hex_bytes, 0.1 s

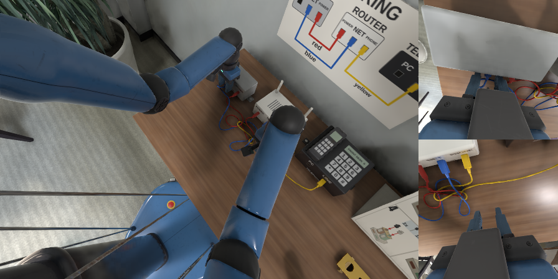R 176 651 217, 0 100 0, 60 0 -80, 33. L 65 710 525, 0 100 0, 60 0 -80, 33. Base. Camera 754, 0 93 38, 100 0 0

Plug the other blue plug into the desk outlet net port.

76D8417F0800800800A667B97FE75A800800800A66800800800
